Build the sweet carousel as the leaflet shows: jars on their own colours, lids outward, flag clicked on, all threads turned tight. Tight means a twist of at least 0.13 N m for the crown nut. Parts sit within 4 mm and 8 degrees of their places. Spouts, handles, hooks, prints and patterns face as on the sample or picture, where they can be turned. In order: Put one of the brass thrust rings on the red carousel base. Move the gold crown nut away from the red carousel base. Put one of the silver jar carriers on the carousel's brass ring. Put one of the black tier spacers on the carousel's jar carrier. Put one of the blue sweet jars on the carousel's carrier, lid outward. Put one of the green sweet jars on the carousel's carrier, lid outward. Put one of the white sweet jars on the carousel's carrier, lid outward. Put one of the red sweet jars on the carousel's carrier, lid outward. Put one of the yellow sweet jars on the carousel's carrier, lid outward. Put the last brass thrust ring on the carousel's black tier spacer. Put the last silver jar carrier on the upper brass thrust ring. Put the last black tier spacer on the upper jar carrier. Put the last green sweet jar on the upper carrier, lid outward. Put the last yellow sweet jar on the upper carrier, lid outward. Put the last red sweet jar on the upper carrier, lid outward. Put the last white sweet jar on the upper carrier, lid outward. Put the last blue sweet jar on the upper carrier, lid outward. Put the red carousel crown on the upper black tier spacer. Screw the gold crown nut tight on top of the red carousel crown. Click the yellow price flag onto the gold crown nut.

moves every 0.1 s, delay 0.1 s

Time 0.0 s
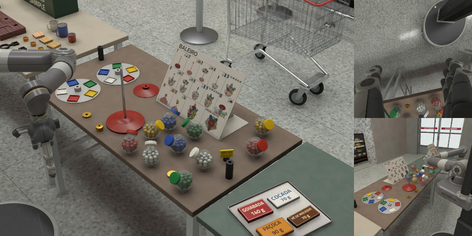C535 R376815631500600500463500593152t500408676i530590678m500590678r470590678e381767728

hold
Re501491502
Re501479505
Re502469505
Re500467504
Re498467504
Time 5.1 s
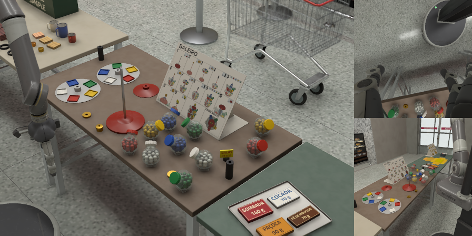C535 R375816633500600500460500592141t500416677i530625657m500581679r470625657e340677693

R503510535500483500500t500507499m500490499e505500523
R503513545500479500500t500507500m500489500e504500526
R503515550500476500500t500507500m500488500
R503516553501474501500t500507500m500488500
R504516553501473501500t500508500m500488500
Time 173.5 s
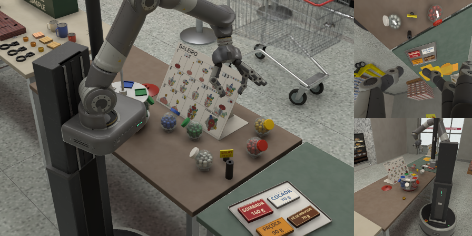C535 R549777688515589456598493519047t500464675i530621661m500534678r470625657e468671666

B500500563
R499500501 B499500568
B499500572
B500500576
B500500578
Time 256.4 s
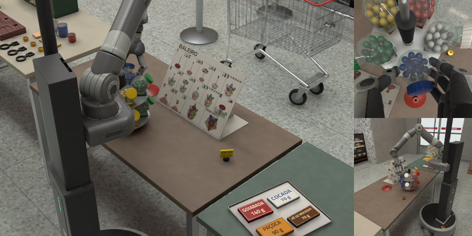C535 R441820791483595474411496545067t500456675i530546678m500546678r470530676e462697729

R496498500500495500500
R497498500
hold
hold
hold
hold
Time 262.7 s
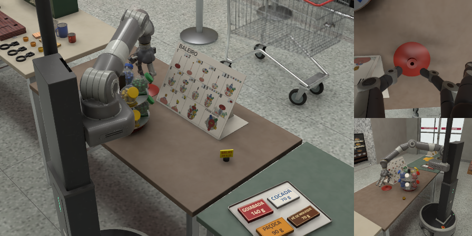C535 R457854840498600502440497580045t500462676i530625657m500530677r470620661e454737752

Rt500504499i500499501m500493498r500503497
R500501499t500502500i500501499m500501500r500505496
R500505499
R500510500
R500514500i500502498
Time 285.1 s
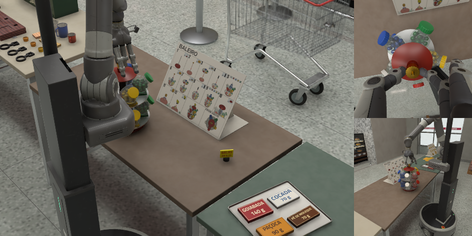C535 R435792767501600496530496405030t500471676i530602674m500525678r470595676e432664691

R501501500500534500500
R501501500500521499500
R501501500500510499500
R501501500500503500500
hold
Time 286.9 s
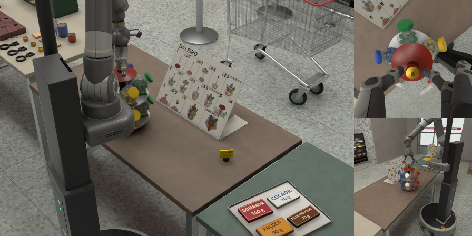C535 R435792767500600496493496400045t500465676i530615666m500533679r470613666e431664691

R500500500500492500500i500505496r500509493
R500500500500483500500
R500500500500469500500
R500500500500458500500i500505496
R501500500500452500500i500505495
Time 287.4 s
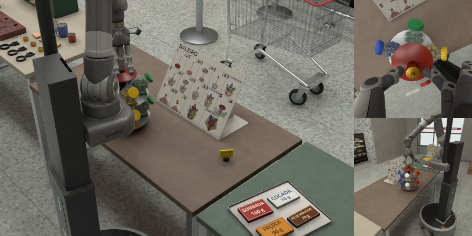C535 R435792767501600496530496405045t500465676i530620661m500533679r470625657e431664691

R500499500500451500500i500504496
R500499499500451500500i500504496
R500500499500450500500i500503497
R500500500500450500500
R500500500500450500500
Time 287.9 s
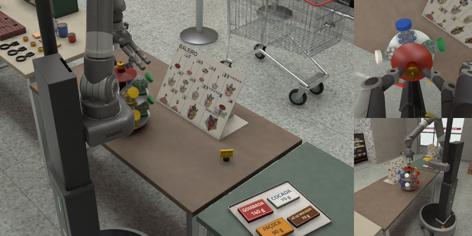C535 R435792767504600499595496470045t500465676i530620661m500533679r470624657e433664689

R500500500500451500500i500503497
R500500500500453500500
R500500500499453500500i500503497
R500500500499453500500i500503497
R500500500500452500500i500506494
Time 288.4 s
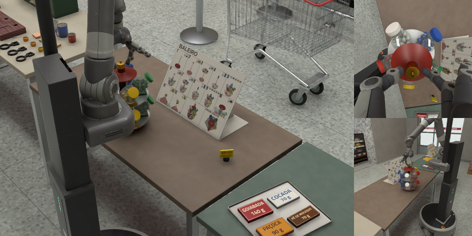C535 R435792768503600502575496566045t500465676i530618663m500533679r470624657e435663688

R500500500500452500500
R500500500500453500500
R500500500500455500500
R500500500500455500500
R500500499500455500500
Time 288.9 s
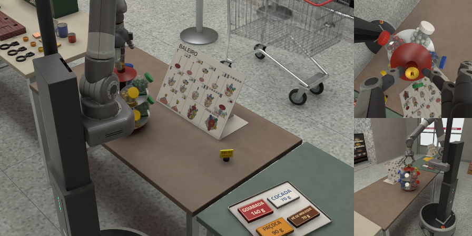C535 R435792768500600504503496600045t500465676i530619662m500533679r470624657e437663687

R500500500499454500500
R500500500499453500500
R500500500500453500500
R500500499500453500500
R500499499500452500500
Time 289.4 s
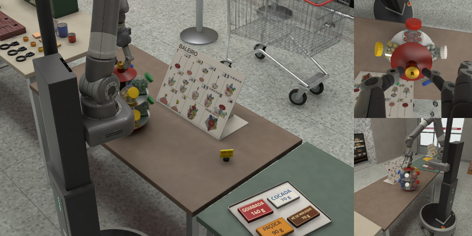C535 R434792768498600502423497564045t500465676i530619662m500533679r470624657e440664687

R500500500500451500500
R501500500500451500500
R501500500500450500500
R500500500500450500500
R500500500499451500500
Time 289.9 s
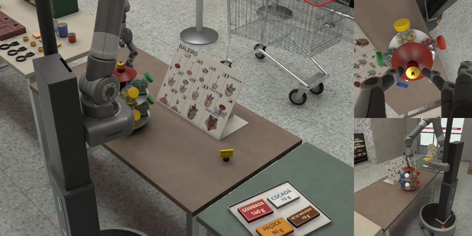C535 R435792767496600499407496464045t500465676i530619662m500533679r470624657e447665688

R500500500499451500500
R500500500500452500500
R500500499500457500500
R500500499500469500500
R500500500500481500500
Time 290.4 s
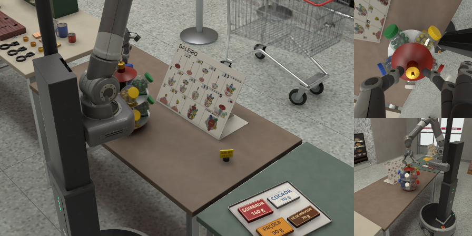C535 R435792767499600496463496407045t500465676i530619662m500533679r470624657e453667690

R500500500500491500500
hold
hold
Rt500506500m500493500
Rt500501500m500498499
Rt500504499i500504496m500493498r500498502
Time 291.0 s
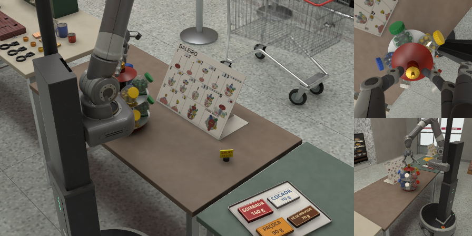C535 R435792767499600496470496405039t500467676i530619662m500530679r470624657e454668690

Rt500505500i500506495m500495500r500500499
hold
Rt500504500m500501500r500501499
Rt500501500m500497499
Rt500504498i500498501m500492497r500501499
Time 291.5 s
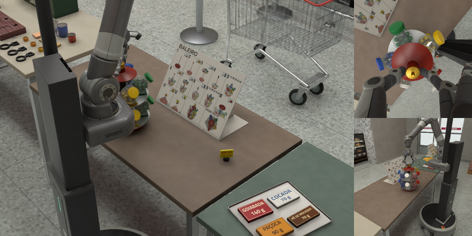C535 R435792767499600496470496405033t500471676i530624658m500527678r470621661e454668690

Rt500507497i500493506m500487496r500496504
Rt500507498i500493506m500489497r500492506
R500500500500502500500t500507498i500492506m500489497r500492506
R500499500500509500500i500492506r500492506
R500499500500519500500i500492506r500492505
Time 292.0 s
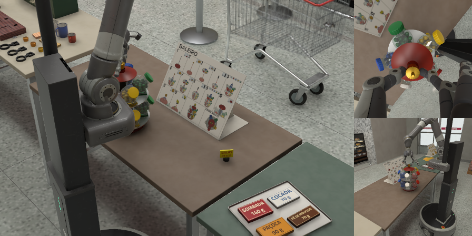C535 R435792767499600496467496406030t500471675i530615665m500525677r470613666e454668690

R500500500500532500500i500492505r500493505
R500500500500543500500
R500499500500548500500i500496502r500496502
R499500500500549500500i500494503r500501499
R500500500500550500500i500493504r500502499
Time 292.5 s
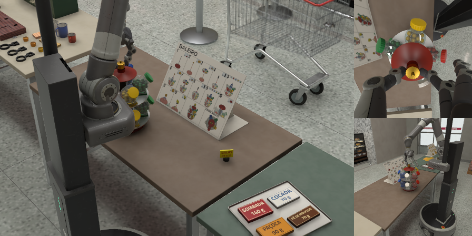C535 R435792767496600498408496461030t500471675i530604672m500525677r470604672e448666689

R500499500500550500500r500498501
R500500500500550499500i500495502r500497501
R500500501500550499500r500499500
R500499501500549500500i500498501r500497501
R500500500501548500500i500498501r500495503
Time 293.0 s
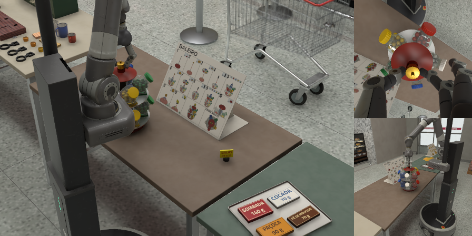C535 R435792768497600501416497554030t500471675i530597676m500525677r470603672e442664688

R500500500501547500500
R500500500500547500500r500496502
R500500501500547500500
R500500501500546500500
R500500500500545500500
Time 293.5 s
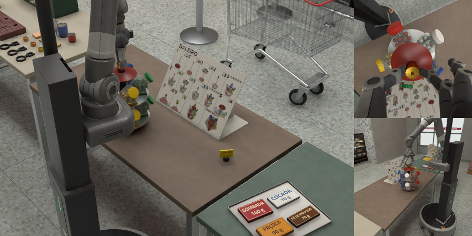C535 R435793768500600503491497599030t500471676i530595676m500524677r470597676e437663687

R500500500500545500500r500498500
R500500500500546500500
R500500500501547500500
R500500500501548500500
R500500500500548500500
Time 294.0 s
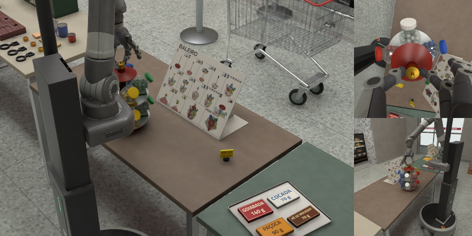C535 R435793768503600503572496569030t500471675i530595676m500524677r470595676e435663687

R500500500500547500500
R500500500500547500500
R500500500500548500500
R500500500500549500500
R500500500500550500500
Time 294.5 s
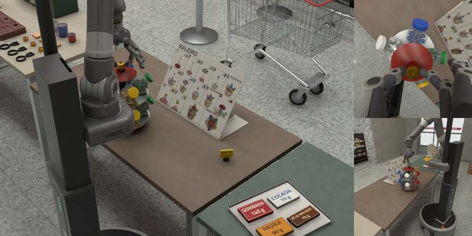C535 R435793767503600500600496493030t500471675i530595676m500524677r470595676e433663689

R500500500500550500500
R500500500500550500500
R500500500500550500500
R500500500500549500500
R500500500500548500500
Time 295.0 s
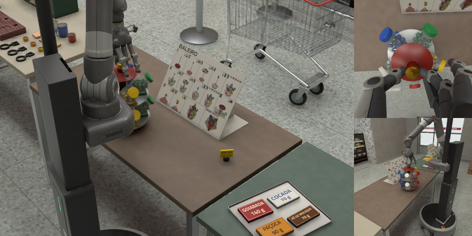C535 R435793767501600496542496409030t500471675i530595676m500525677r470595676e432664691

R500500500500542499500
R500500500500530499500
R500500500500518500500
R500500500500508500500
hold
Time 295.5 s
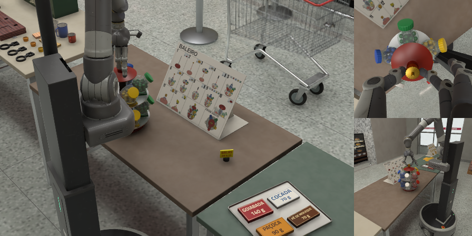C535 R435793767500600496493496400030t500471675i530595676m500525677r470595676e431664691

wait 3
Rt500505499m500494498
Rt500501500m500499500
Rt500499500m500501500
Rt500497500m500502500
Rt500496500m500503500
Rt500495500i500505497m500505500r500505498
Rt500497500i500517491m500505500r500515492
Ri500517491r500517491
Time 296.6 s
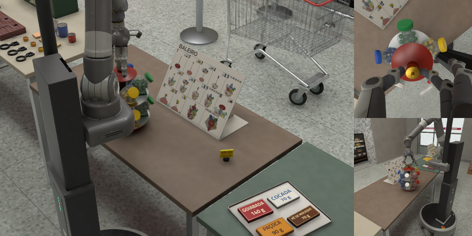C535 R435793767500600496493496400040t500466676i530598675m500530678r470598675e431664691

Ri500516490r500516490
Ri500512491r500514490
R500500500500497500500i500509492r500511491
R500499500500491500500i500508493r500508494
R500499500500480500500
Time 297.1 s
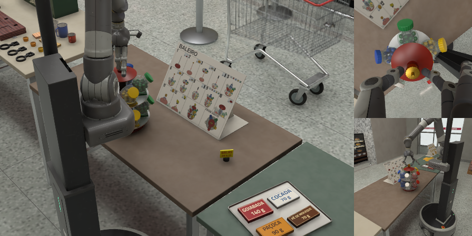C535 R435793767500600496495496400043t500465676i530619662m500532678r470620661e431664691

R500500500500466500500r500502498
R500500500500457500500
R501500500500452500500
R501500500500450501500
R500500500500451501500
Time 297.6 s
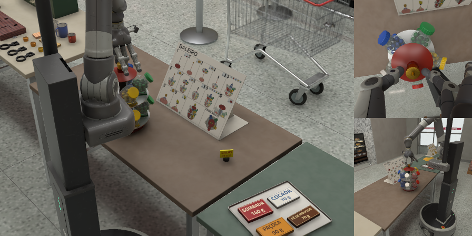C535 R435793768503600497558496419043t500465676i530624657m500532678r470624657e432664691

R500500500500450500500
R500500500500450500500
R500500499500451500500
R500500500500452500500
R500499500500452500500
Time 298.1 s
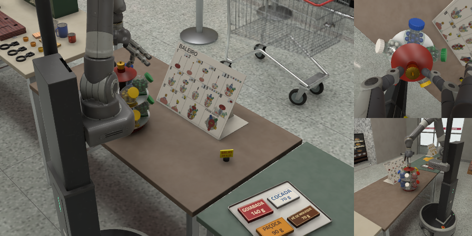C535 R435793768504600500600496502043t500465676i530624657m500532678r470624657e433663689

R500500500500453500500
R500500500500453500500
R500500500500452500500
R500500500500453500500
R500500500500454500500
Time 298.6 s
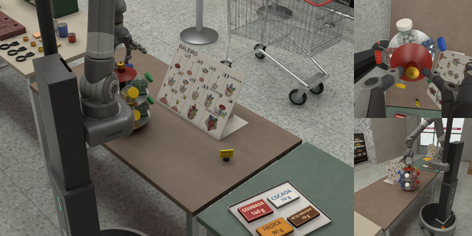C535 R435793768502600503550496586043t500465676i530624657m500532678r470624657e436663687

R500500500500454500500
R500500499500455500500
R500500499500455500500
R500500500499454500500
R500500500499453500500
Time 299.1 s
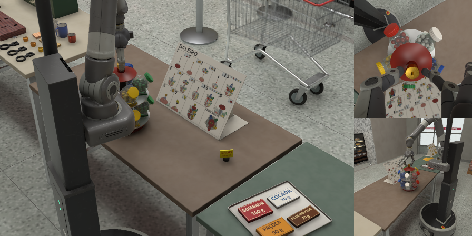C535 R435793768499600504464496593043t500465676i530624657m500532678r470624657e439663687

R500500500500453500500
R500499500500453500500
R500499499500452500500
R500500500500451500500
R501501500500451500500
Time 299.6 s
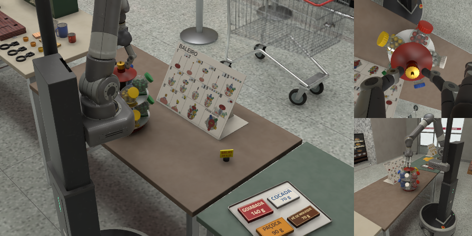C535 R434792768497600501407496537043t500465676i530624657m500532678r470624657e442664688

R501500500500450500500
R500500500500450500500
R500500500500450500500
R500500499500451500500
R500500499500453500500
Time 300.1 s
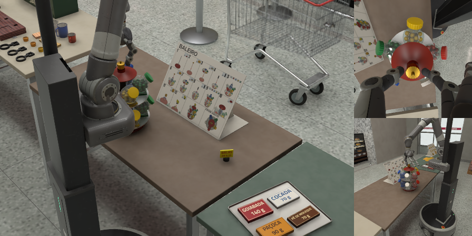C535 R435793768497600498423496436044t500465676i530624657m500532678r470624657e450666689

R500500500500459500500
R500500500500471500500
R500500500500484499500
R500500500500494499500
R500500500500499500500
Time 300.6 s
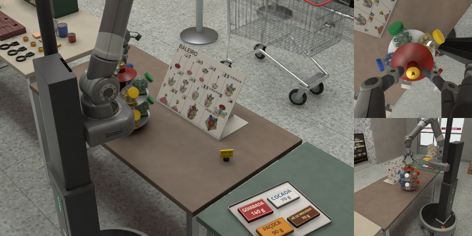C535 R435793767499600497470497405044t500465676i530624657m500532678r470624657e453668690

hold
hold
Rt500507500m500493500
Rt500501500m500498500
Rt500504499i500497503m500494499r500497503
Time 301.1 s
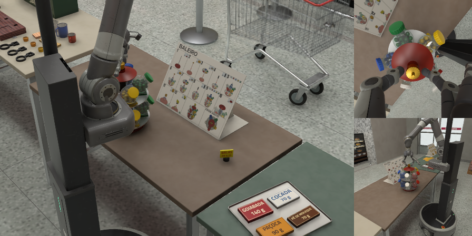C535 R435793767499600497470497405038t500468676i530624657m500529678r470624657e453668690

Rt500505500i500501500m500496500r500501500
Rt500504500
Rt500504500m500501500r500501499
Rt500501499m500497499r500499501
Rt500504499i500497502m500492498r500495504
Rt500506498i500493506m500487496r500493506
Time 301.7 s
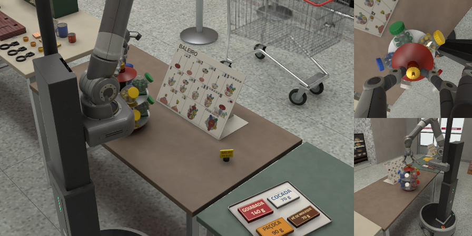C535 R435793768499600497470497405033t500471676i530624658m500527678r470624657e453668690

Ri500490508r500493506
R500499500500503500500t500507498i500493506r500492506
R500499500500510500500i500495504m500489497r500492506
R500500500500521500500i500497502r500492506
R500500500500535500500i500497502r500492505
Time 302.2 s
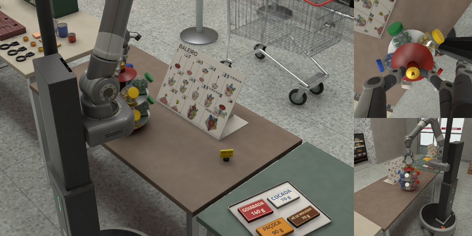C535 R435793767499600497463496407031t500471675i530611668m500526677r470614666e453667690

R499499500500544500500r500492505
R499499500500548500500i500497502r500494504
R500500500500550500500r500494503
R500500500500550500500
R500500500500550500500
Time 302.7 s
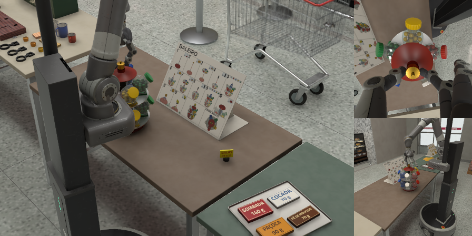C535 R435793767497600499404496474030t500471675i530607671m500525677r470601674e446665689

R500500501500550500500r500496502
R500499501501549500500
R500500501501548500500
R500500501500548500500
R500500501500548500500
